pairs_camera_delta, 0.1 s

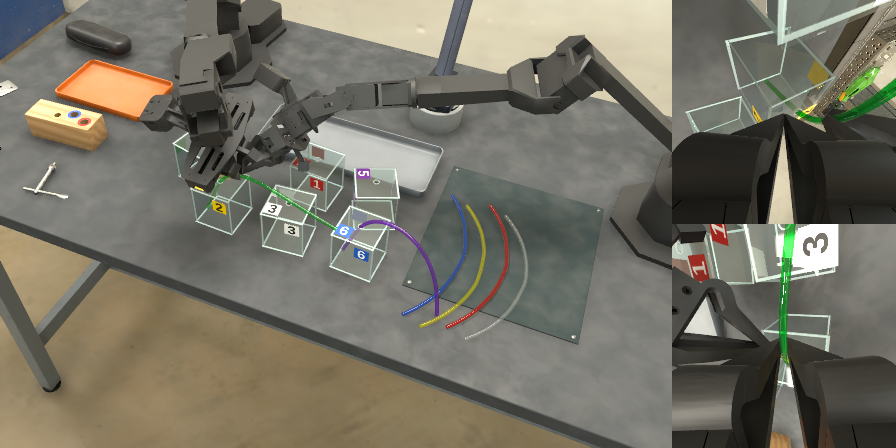R -156 -78 1040, 8 42 91, -38 85 -36, 4. L -150 -90 1078, -82 50 26, -20 18 -96, 0. Camera 826, 3 -68 -73

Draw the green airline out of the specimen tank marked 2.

R: position x=-2 y=-4 z=-2 rotation rx=-4.1 ry=+4.9 rz=-7.9 grip=-3 | L: position x=+0 y=+0 z=+0 grip=+1
